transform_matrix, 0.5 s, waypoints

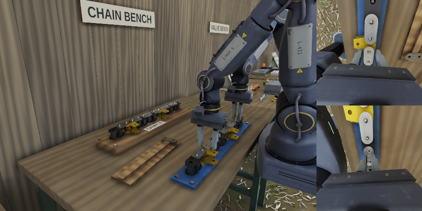R 299 -29 71, 0 0 -100, 100 0 0, 13. L 299 289 62, 0 1 -100, 100 -2 0, 40. Base. Camera 33 902 397, 59 -76 -28, -79 -61 -2
right matrix: -0.004 1.000 -0.002 0.299 1.000 0.004 0.001 -0.029 0.001 -0.002 -1.000 0.071; gripper: 0.013
left matrix: 0.017 1.000 0.000 0.299 1.000 -0.017 0.013 0.289 0.013 -0.001 -1.000 0.062; gripper: 0.040
base: 0.000 0.000 0.000

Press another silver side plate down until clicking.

right matrix: -0.004 1.000 0.003 0.299 1.000 0.004 0.003 -0.030 0.003 0.003 -1.000 0.093
left matrix: -0.005 1.000 -0.007 0.298 1.000 0.005 0.000 0.276 0.000 -0.007 -1.000 0.083; gripper: 0.015
